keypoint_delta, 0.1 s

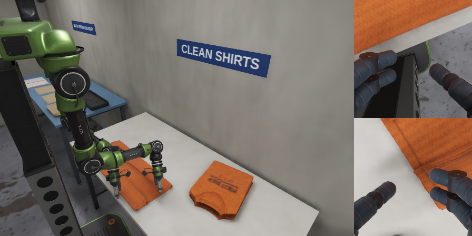R -107 935 855, 0 100 0, -26 0 97, 36, tips 0 -27 145, 12 26 147, -12 26 147. L -334 936 813, 0 100 0, 25 0 -97, 36, tips 0 27 145, 12 -26 146, -12 -26 147. Base. Camera 1017, 0 50 87, 100 1 0

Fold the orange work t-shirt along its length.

R502501499499500500499499500t500500500i500500500m500500500 L501500498501501496499501505t500500500i500500500m500500500 B490458560
